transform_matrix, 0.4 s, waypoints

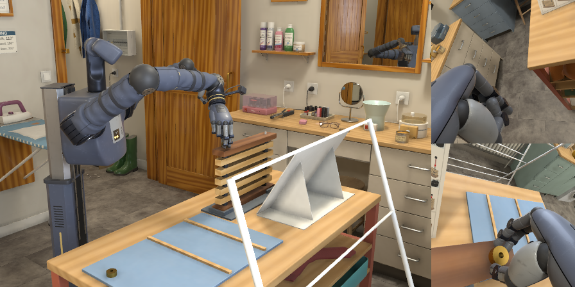R 572 -151 262, 1 0 -100, 37 -93 0, 22, tips 14 26 124, 24 63 126, 6 64 126, -10 43 56, -22 42 51. L 422 430 274, 3 0 -100, -100 3 -3, 0, tips 21 -44 80, 17 -47 124, 6 -44 74, -10 -40 66, -22 -39 60. Base. Camera 760 -1720 687, -14 96 -26, 99 14 0
right matrix: 0.928 0.373 0.008 0.572 0.373 -0.928 0.003 -0.151 0.009 0.000 -1.000 0.262; gripper: 0.022; thumb: 0.014 0.026 0.124; index: 0.024 0.063 0.126; middle: 0.006 0.064 0.126; ring: -0.010 0.043 0.056; little: -0.022 0.042 0.051
left matrix: -0.025 -0.999 0.031 0.422 -1.000 0.025 -0.002 0.430 0.001 -0.031 -1.000 0.274; gripper: 0.000; thumb: 0.021 -0.044 0.080; index: 0.017 -0.047 0.124; middle: 0.006 -0.044 0.074; ring: -0.010 -0.040 0.066; little: -0.022 -0.039 0.060
base: 0.000 0.000 0.000

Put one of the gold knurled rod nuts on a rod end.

right matrix: 0.943 0.334 0.002 0.572 0.334 -0.943 -0.002 -0.151 0.001 0.003 -1.000 0.260; gripper: 0.034; thumb: 0.015 0.021 0.124; index: 0.024 0.071 0.126; middle: 0.006 0.071 0.125; ring: -0.010 0.042 0.059; little: -0.022 0.041 0.053
left matrix: -0.026 -0.999 0.032 0.422 -1.000 0.026 0.001 0.431 -0.002 -0.032 -0.999 0.274; index: 0.017 -0.048 0.124; middle: 0.006 -0.043 0.075; ring: -0.010 -0.040 0.067
